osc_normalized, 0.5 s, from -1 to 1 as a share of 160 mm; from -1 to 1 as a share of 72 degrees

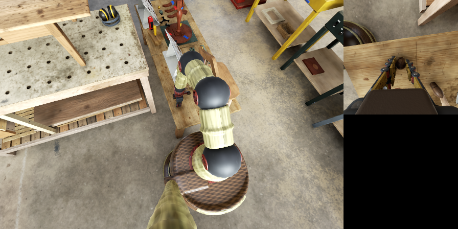R 569 -4 38, -1 1 -100, 100 -1 -1, 27. Base. Camera 35 179 1235, 35 -8 -93, -23 -97 0

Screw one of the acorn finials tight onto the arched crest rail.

[0.000, -0.003, 0.211, 0.000, 0.000, 0.000, 1.00, 0.000, 0.000, 0.000]
